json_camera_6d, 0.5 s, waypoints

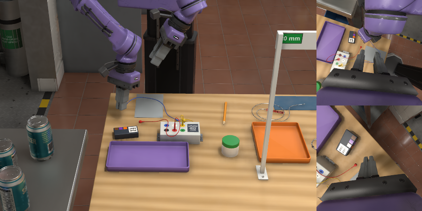R -120 -1 1717, -11 92 39, -82 -31 49, 4. L -9 -148 1662, -52 75 40, -12 -53 84, 29. Camera 979, 0 -84 -54
{"right": {"position": [-0.120, -0.001, 1.717], "rotation": [-0.564, 0.264, -0.782, -0.818, -0.305, 0.487], "gripper": 0.004}, "left": {"position": [-0.009, -0.148, 1.662], "rotation": [-0.842, -0.389, -0.374, -0.125, -0.534, 0.836], "gripper": 0.029}}

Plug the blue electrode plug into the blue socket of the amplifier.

{"right": {"position": [-0.095, -0.034, 1.714], "rotation": [-0.879, 0.398, -0.262, -0.442, -0.476, 0.760], "gripper": 0.000}, "left": {"position": [-0.011, -0.143, 1.665], "rotation": [-0.842, -0.388, -0.374, -0.125, -0.534, 0.836], "gripper": 0.029}}
